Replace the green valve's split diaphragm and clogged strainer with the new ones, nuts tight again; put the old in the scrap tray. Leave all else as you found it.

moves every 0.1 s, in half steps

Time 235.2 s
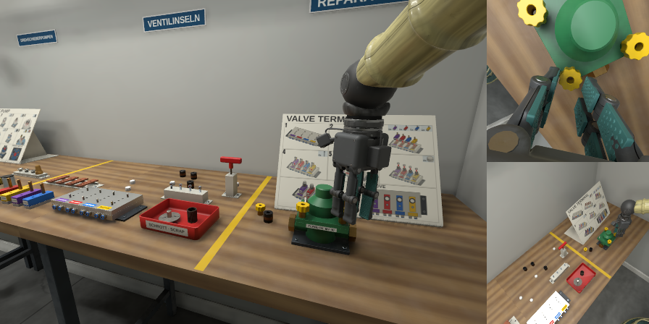C515 R551553360499600499589501545031e547458246

R482504511
R499502474
R518498453
R523498462
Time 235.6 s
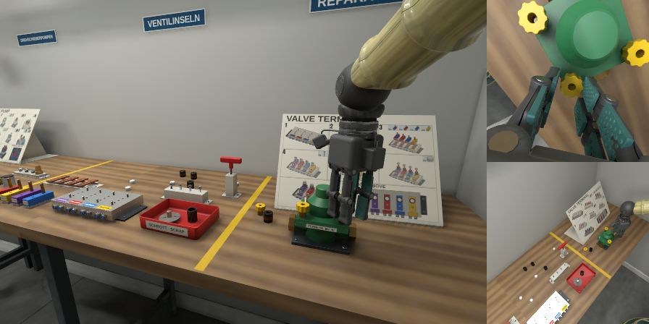C515 R551554358500600500590500544030e547457243

R517498490
R501500526
R484502541
R480502533
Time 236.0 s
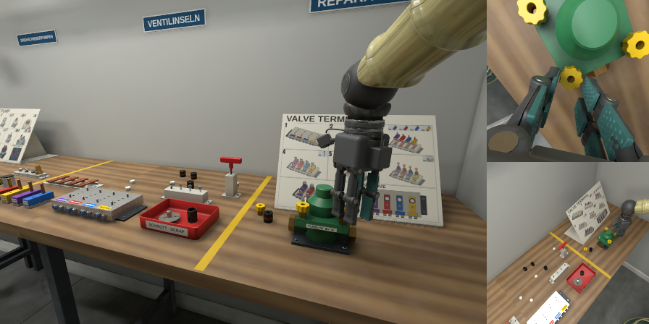C515 R552553359499600499590501545030e547458245

R487502508
R500500480
R512498467e515496466
R515498476
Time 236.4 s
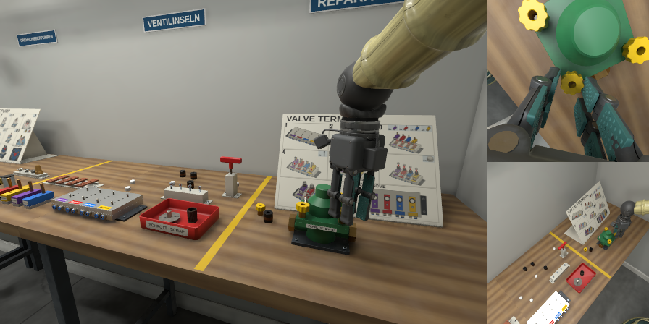C515 R552553358500600500590500544030e547457243

R515500494
R501500508
R493500512500500500488
R493500510
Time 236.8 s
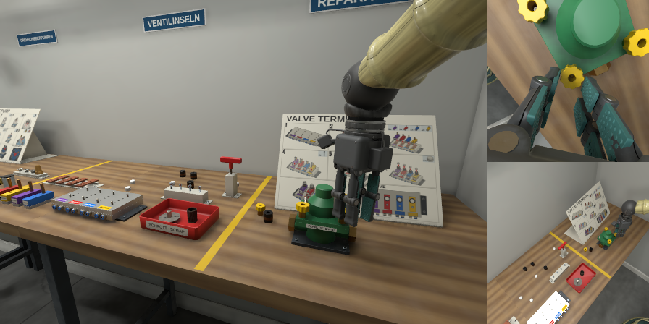C515 R552553358499600500590501544030e548458243

R496500505
R499500504501502498500
hold
hold
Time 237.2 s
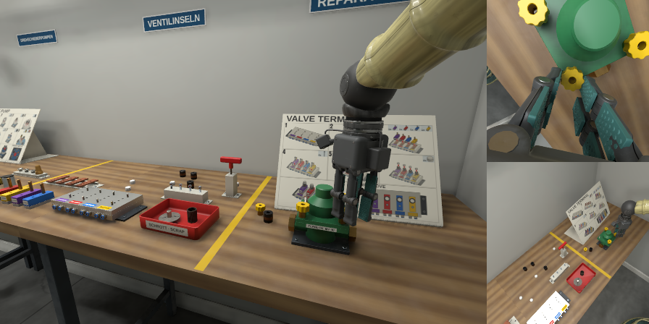C515 R552553358500600500590500544027e547458244

R498500503501512498500
R496500502500524500500
R496500502500528500500
R496500502500528500500
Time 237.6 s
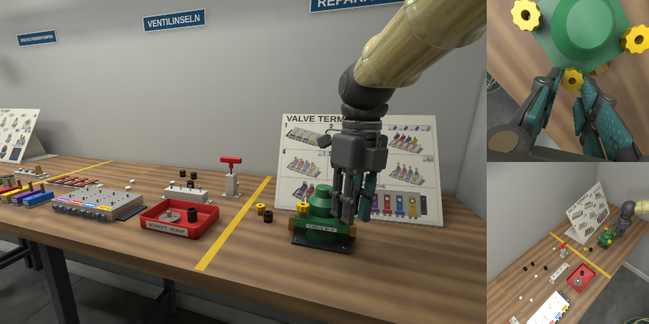C515 R551553358500600500594500533027e545456244

R496500502500530500500
R497500500500528500500
R498500499500518500500
hold
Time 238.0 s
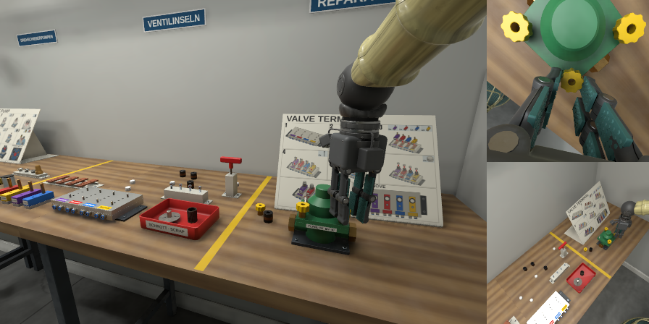C515 R551553358500600500599500517027e542454245

R500500500
hold
R500500500500504500490
R498500499500512500500
R497500500500518500500
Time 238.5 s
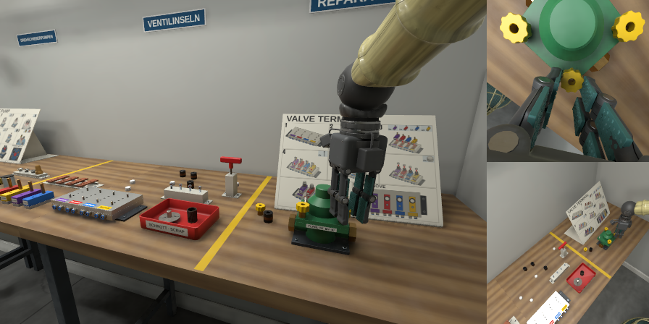C515 R551553358500600500599500513026e541453245

R497500500498522499500
R497500500498522499500e488494503
R497500500500514500500
R500500500
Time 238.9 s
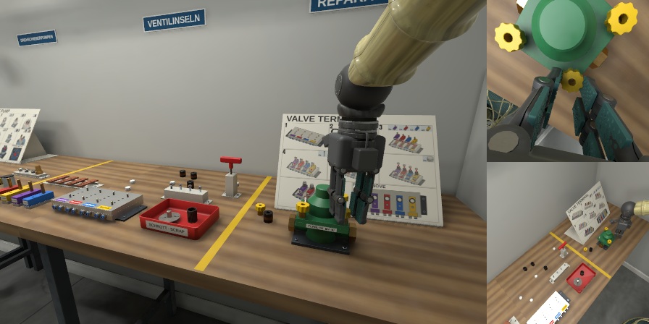C515 R550553358500600500600500501026e539452246

R500500500500504500500
hold
hold
R500500500500502500510
hold
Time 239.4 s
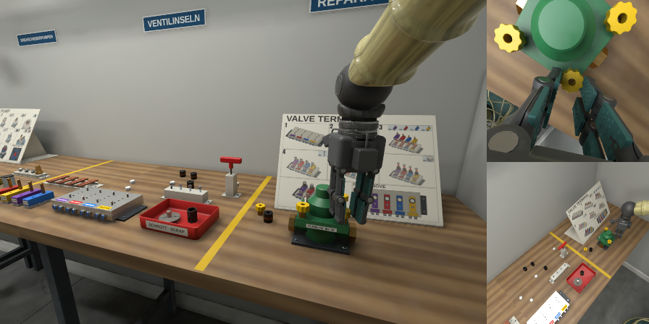C515 R550553358500600500600500500031e539452246

hold
hold
R500496500
R499480502
